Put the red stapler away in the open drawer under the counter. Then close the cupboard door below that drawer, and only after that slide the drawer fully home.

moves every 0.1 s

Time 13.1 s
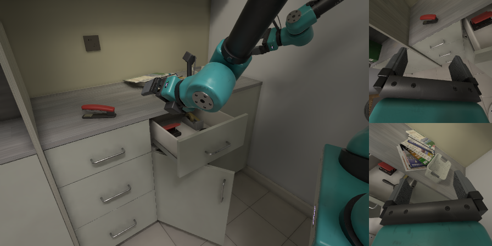C528 R580530502426528561539443573094 L481554388435537566570564532094

hold
L497501504501498499500
L492503509503496496500
L487504515505493494500
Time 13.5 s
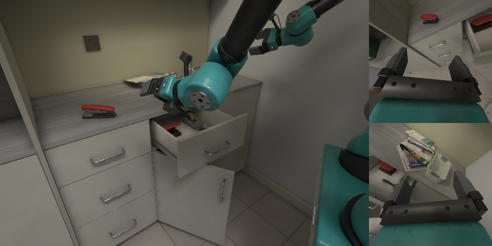C528 R580530502426528561539443573094 L479555390434538565570562535094

L484504518507491493500
L482506521508490492500
L479506523509488491500
L479506524509488491500
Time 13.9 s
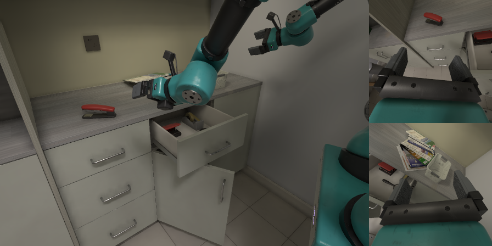C528 R580530502426528561539443573094 L470558400428539558570546555094

L479506523509488491500
L479507523509488491500
L479507524510488492500
L479508524510488492500
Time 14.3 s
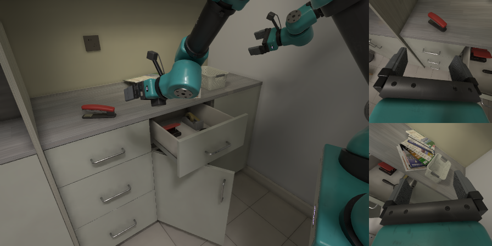C528 R580530502426528561539443573094 L461561411424541550563528573094

L480508523510488492500
L480508523510488492500
L480507522510488492500
L480507522510488492500
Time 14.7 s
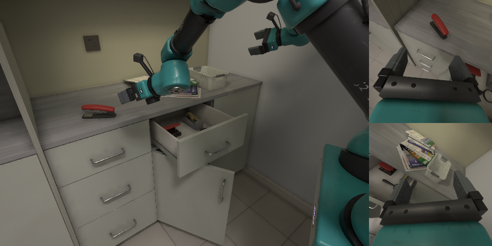C528 R580530502426528561539443573094 L452564421420543542550508586094

L480508522511489493500
L480508522511489493500
L480508523511488493500
L481508523511488493500
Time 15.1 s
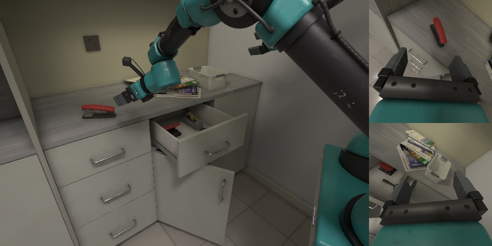C528 R580530502426528561539443573094 L443568431418546535533488593094

L481509522512489493500
L481508521512489493500
L481508522511489493500
L481509522511489493500
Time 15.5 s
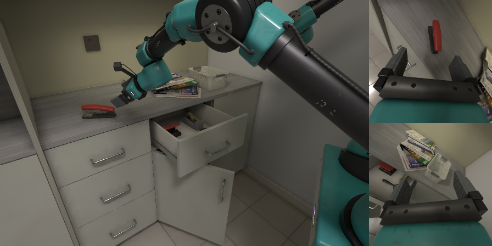C528 R580530502426528561539443573094 L435572440418549529515469594094

L482509520512489493500
L483508519511490494500
L485507517509492495500
L489506514508493496500
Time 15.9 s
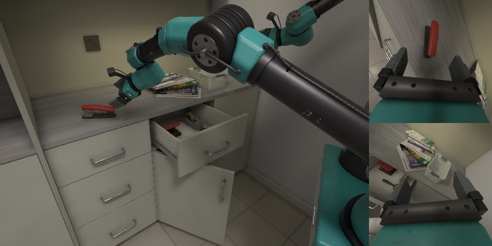C528 R580530502426528561539443573094 L429575448419553525499456590094

L492504510507495497500
L495502506504497498500
hold
L500500501
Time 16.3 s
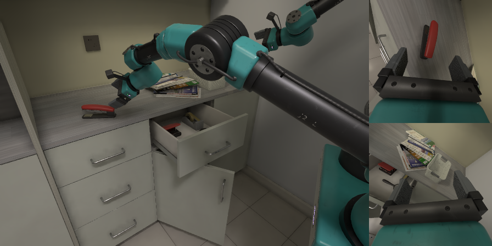C528 R580530502426528561539443573094 L426576450419554524493450586094

hold
hold
L497505504
L492512509
L487519513
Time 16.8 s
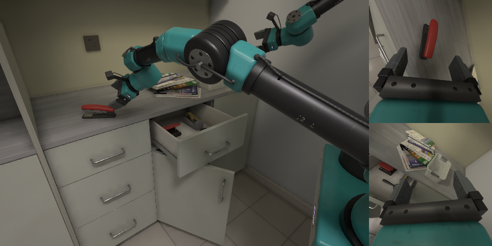C528 R580530502426528561539443573094 L425578453419554524493450586094

L484522515500501501488
L480526515
L478526514501500501482
L481523512
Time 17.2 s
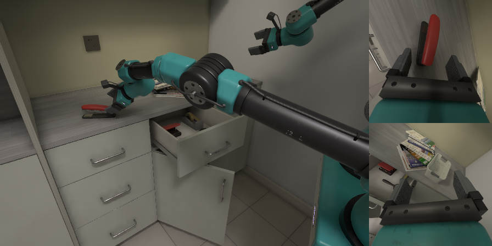C528 R580530502426528561539443573094 L416589459419553525494450586074

L486516509500500500500
L490510506
L494506504
L496504502
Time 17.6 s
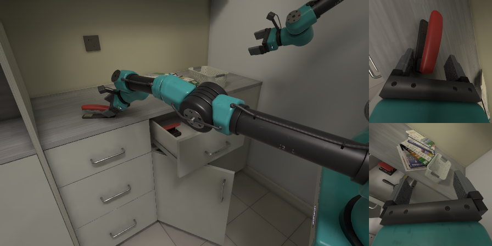C528 R580530502426528561539443573094 L412594462419553525494450586071

hold
L499502500
hold
hold
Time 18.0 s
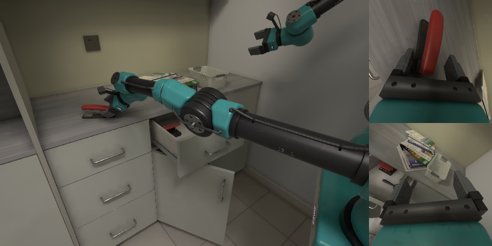C528 R580530502426528561539443573094 L411595462419553525494450586071

L500499500500500500460
L500500500500500500460
L500500500500500500460
L500500500500500500460
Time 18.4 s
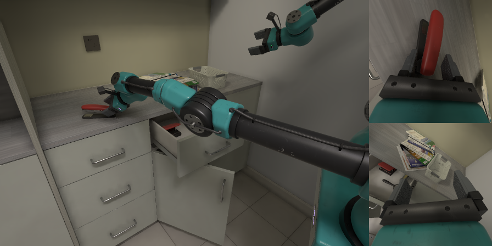C528 R580530502426528561539443573094 L411595462419553525494450586050

L500500500500500500460
L500500501500500500460
hold
hold
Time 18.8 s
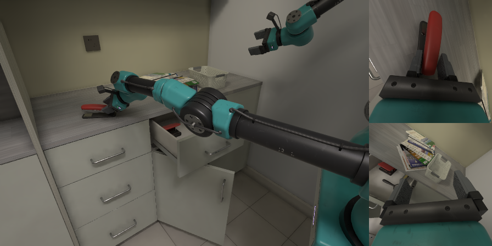C528 R580530502426528561539443573094 L411594462419553525494450587036

hold
hold
L504496501
L508487501
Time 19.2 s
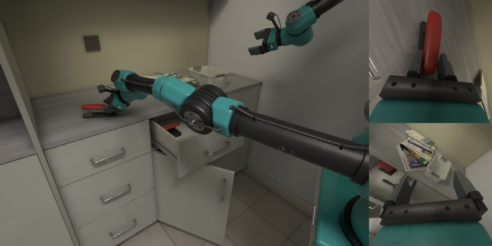C528 R580530502426528561539443573094 L412592462419553525494450587035

L515476502501498500500
L521469502500495500500
L533469502500492500500
L543475502500489500500
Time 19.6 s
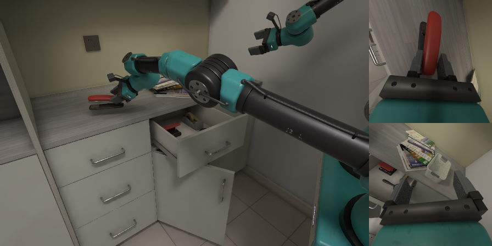C528 R580530502426528561539443573094 L424581463417553518486450585035

L550483503500486500500
L552491503500483500500
L552496502500482500500
L552498502500482500500
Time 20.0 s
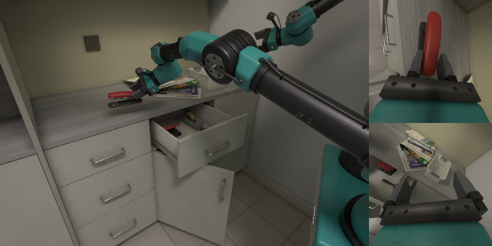C528 R580530502426528561539443573094 L446577464416553497466449579035

L552500502500481500500
L551500503499481500500
L551500503499481500500
L550500502500481501500
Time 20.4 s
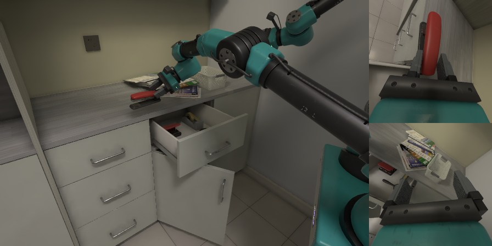C528 R580530502426528561539443573094 L468577464420554474445450567035

L553501503500481501500
L553501503500482500500
L554505503500482499500
L553511503500483500500
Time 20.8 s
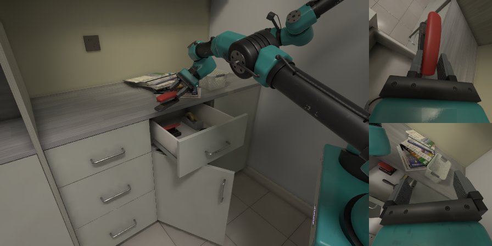C528 R580530502426528561539443573094 L491579466429554454429449549035

L549521503500484500500
L542530502499486500500
L532536502499490500500
L523536501500493500500
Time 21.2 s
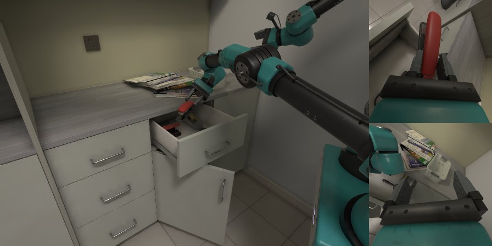C528 R580530502426528561539443573094 L507592467438553442422449536035

L513530500500496500500
L508525501
L503513501
L501504500
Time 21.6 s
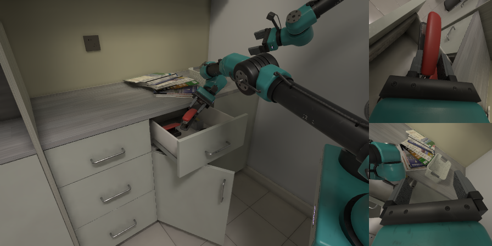C528 R580530502426528561539443573094 L510600467440553440421449534035

hold
hold
L500509499500499500500
L500520497499498500500
L500529496499496500500
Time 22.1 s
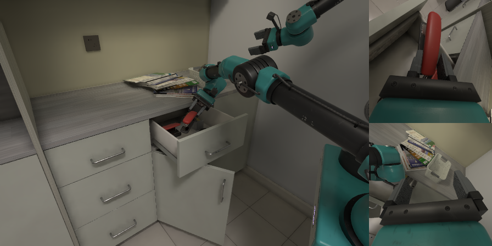C528 R580530502426528561539443573094 L510605466441553439420450533035

L500534496499495500500
L500540497
L500543498500499500500
L500539499
